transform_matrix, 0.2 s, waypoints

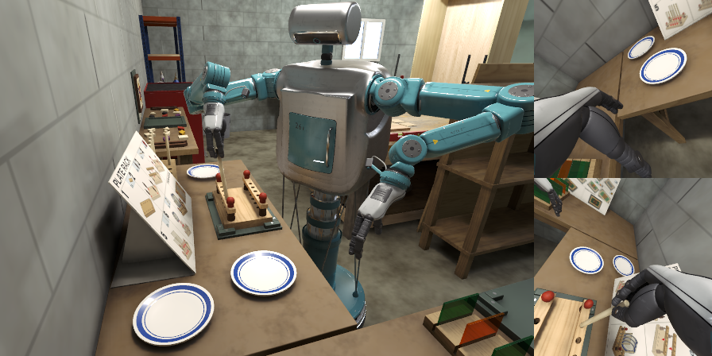R 489 -64 238, -9 0 -100, 81 58 -8, 1, tips 16 39 123, 24 52 125, 5 57 125. L 401 369 106, 0 0 -100, -100 0 0, 96, tips 15 12 123, 21 -106 124, 4 -106 125. Base. Camera 1000 613 516, -67 -63 -39, -69 72 1
right matrix: -0.580 0.809 -0.094 0.489 0.813 0.582 -0.002 -0.064 0.053 -0.078 -0.996 0.238; gripper: 0.001; thumb: 0.016 0.039 0.123; index: 0.024 0.052 0.125; middle: 0.005 0.057 0.125
left matrix: 0.001 -1.000 -0.003 0.401 -1.000 -0.001 -0.001 0.369 0.001 0.003 -1.000 0.106; gripper: 0.096; thumb: 0.015 0.012 0.123; index: 0.021 -0.106 0.124; middle: 0.004 -0.106 0.125
base: 0.000 0.000 0.000

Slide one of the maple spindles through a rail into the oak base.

right matrix: -0.583 0.813 -0.007 0.473 0.813 0.583 0.005 -0.064 0.008 -0.003 -1.000 0.238; gripper: 0.000; thumb: 0.015 0.046 0.121; index: 0.023 0.049 0.124; middle: 0.006 0.052 0.123
left matrix: 0.002 -1.000 -0.004 0.401 -1.000 -0.002 0.000 0.369 0.000 0.004 -1.000 0.105
